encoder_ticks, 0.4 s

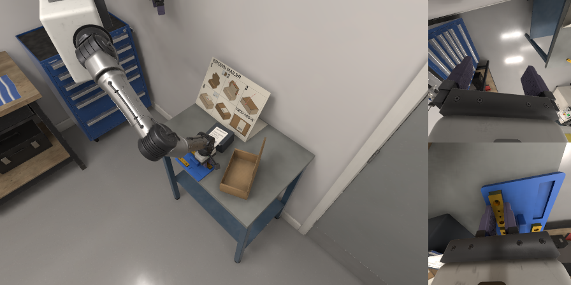R joints 29 64 -78 90 59 -48 105, 342 -448 874, 0 0 -100, -94 -35 0, 18. L joints 63 75 -59 124 88 -98 46, 400 379 1274, 0 0 -100, 0 -100 0, 94. Torso joints 584. Base. Camera 116 -1109 1949, 23 56 -79, 92 -39 -1
2376,2779,1159,3071,2718,1507,3237,18,2769,2906,1380,3455,3045,932,2575,94,584,0,0,2048

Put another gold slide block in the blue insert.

2373,2774,1160,3065,2719,1510,3239,33,2769,2906,1380,3455,3045,932,2575,94,584,0,0,2048
